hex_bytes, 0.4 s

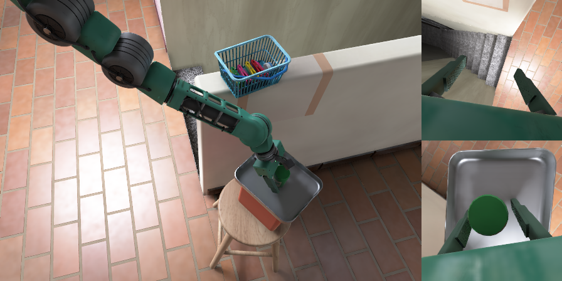R 236 921 408, 45 86 -24, -48 0 -88, 76. L -32 533 1014, 26 95 -16, -95 21 -24, 104. Base. Camera 1596, 1 86 52, 100 -1 0

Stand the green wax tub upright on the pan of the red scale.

84C808642800800800443800800800800800800000800800800
